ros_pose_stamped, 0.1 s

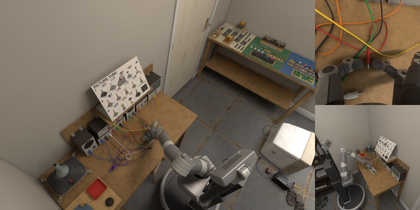R 581 -1 8, 56 -15 -82, -10 -99 11, 20, tips 0 -23 157, 30 125 157, 0 21 160, -30 122 159. Camera 117 593 1460, 33 -49 -81, -77 -63 7
pose: {position: {x: 0.5811, y: -0.0010, z: 0.0084}, orientation: {x: 0.953, y: -0.033, z: 0.295, w: 0.068}}
gripper: {position: 0.0203}
thumb: {thumb_x: 0.0000, thumb_y: -0.0231, thumb_z: 0.1571}
index: {index_x: 0.0303, index_y: 0.1249, index_z: 0.1568}
middle: {middle_x: 0.0000, middle_y: 0.0206, middle_z: 0.1601}
ring: {ring_x: -0.0303, ring_y: 0.1220, ring_z: 0.1594}

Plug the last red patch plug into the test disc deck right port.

pose: {position: {x: 0.5830, y: -0.0051, z: 0.0073}, orientation: {x: 0.952, y: -0.034, z: 0.295, w: 0.073}}
gripper: {position: 0.0207}
thumb: {thumb_x: 0.0000, thumb_y: -0.0239, thumb_z: 0.1599}
index: {index_x: 0.0303, index_y: 0.1244, index_z: 0.1565}
middle: {middle_x: 0.0000, middle_y: 0.0207, middle_z: 0.1601}
ring: {ring_x: -0.0303, ring_y: 0.1248, ring_z: 0.1568}
